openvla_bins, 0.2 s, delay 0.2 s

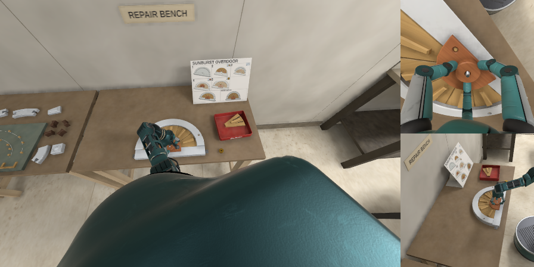R -188 78 906, 1 49 87, -95 29 -15, 46, tips 0 -30 152, 27 16 152, -28 16 152. Base. Head -37 61. Camera 1720, 0 -49 -87

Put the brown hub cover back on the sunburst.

128 128 128 128 128 128 100 128 124 128 131 130 128 124 130 128 128 128 128 128 128
